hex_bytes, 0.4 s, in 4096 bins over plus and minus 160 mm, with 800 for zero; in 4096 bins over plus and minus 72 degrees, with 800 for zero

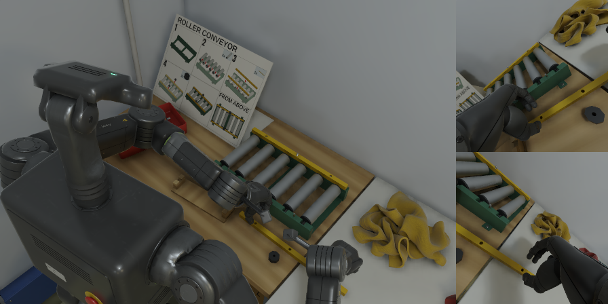R 265 974 514, 0 100 0, 67 0 74, 28, tips 15 26 124, 24 69 125, 6 68 125, -10 40 66, -21 39 59. L 88 974 676, 0 100 0, -67 0 -74, 27, tips 15 -26 124, 23 -68 126, 6 -68 125, -10 -40 66, -21 -39 60. Base. Camera 1026, 1 73 68, 100 -1 0

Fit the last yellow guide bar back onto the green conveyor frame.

8067F0924800800800C827FB7EA8017F67F280780080280180080080F7F97FF80780580691D80B80980EBB8800800800800800800800800800800800800800800800800800800
